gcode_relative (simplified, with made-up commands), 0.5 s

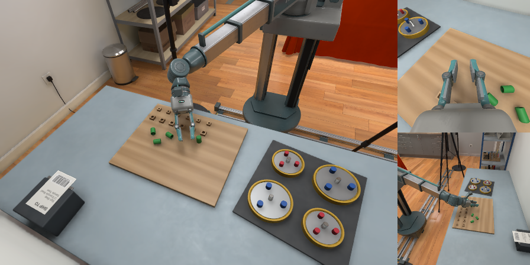R 967 -174 75, 74 45 -50, 52 -86 0, 27. Base. Camera 1369 97 633, -58 -32 -75, -41 91 -7

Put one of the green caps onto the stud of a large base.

G91 G1 X-19.3 Y-109.8 Z-5.5 A-0.4 B0.3 C3.2 S26.7
